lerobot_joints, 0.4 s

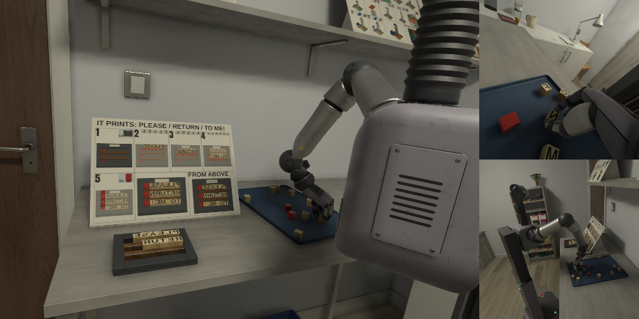R joints 146 50 -19 114 115 69 31, 230 -423 30, -6 -34 -94, -98 18 0, 8, tips 13 25 105, 13 54 106, 5 36 62, -8 34 55. Torso joints 822. Base. Camera 74 439 379, 46 -86 -23, -86 -49 10
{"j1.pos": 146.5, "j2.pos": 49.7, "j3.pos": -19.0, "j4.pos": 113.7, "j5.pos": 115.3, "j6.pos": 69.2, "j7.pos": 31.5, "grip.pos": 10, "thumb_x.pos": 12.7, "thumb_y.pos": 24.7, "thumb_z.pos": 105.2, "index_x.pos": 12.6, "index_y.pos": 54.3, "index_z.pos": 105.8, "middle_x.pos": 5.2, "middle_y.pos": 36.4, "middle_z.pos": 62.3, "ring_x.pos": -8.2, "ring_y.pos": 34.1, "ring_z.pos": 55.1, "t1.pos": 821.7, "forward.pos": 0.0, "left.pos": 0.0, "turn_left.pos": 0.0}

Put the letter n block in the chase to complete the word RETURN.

{"j1.pos": 148.3, "j2.pos": 49.0, "j3.pos": -19.9, "j4.pos": 114.4, "j5.pos": 115.8, "j6.pos": 69.7, "j7.pos": 31.1, "grip.pos": 0, "thumb_x.pos": 13.7, "thumb_y.pos": 38.2, "thumb_z.pos": 100.9, "index_x.pos": 14.0, "index_y.pos": 42.8, "index_z.pos": 102.3, "middle_x.pos": 5.2, "middle_y.pos": 36.5, "middle_z.pos": 57.8, "ring_x.pos": -8.2, "ring_y.pos": 34.1, "ring_z.pos": 52.0, "t1.pos": 821.7, "forward.pos": 0.0, "left.pos": 0.1, "turn_left.pos": 0.0}
